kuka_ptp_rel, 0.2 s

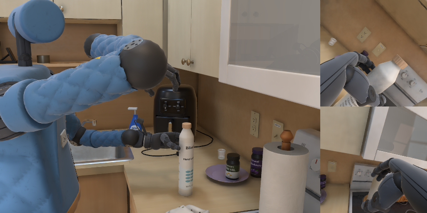R joints 112 29 -76 136 58 -115 126, 418 -89 451, 50 21 -84, 81 -46 36, 64, tips 17 6 124, 27 87 125, 6 87 125, -16 88 121. L joints 20 34 -41 113 -21 -34 143, 549 103 198, 55 -83 -14, -83 -55 0, 67, tips 17 -5 123, 27 -87 124, 6 -89 124, -16 -88 121. Torso joints 499. Camera 213 -940 570, 22 96 -20, 97 -23 0

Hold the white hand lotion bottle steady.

R: PTP_REL {A1 -0.06, A2 0.01, A3 -0.06, A4 0.07, A5 -0.06, A6 -0.01, A7 0.07}
R: GRIP(64.7)
L: PTP_REL {A1 2.19, A2 -3.57, A3 -1.21, A4 -3.26, A5 -0.43, A6 -0.34, A7 -1.06}
L: GRIP(53.3)
L: SET_thumb({thumb_x 0.1, thumb_y -10.4, thumb_z -0.3})
L: SET_index({index_x 0.5, index_y 3.9, index_z 0.0})
L: SET_middle({middle_x 0.0, middle_y 1.6, middle_z 0.1})
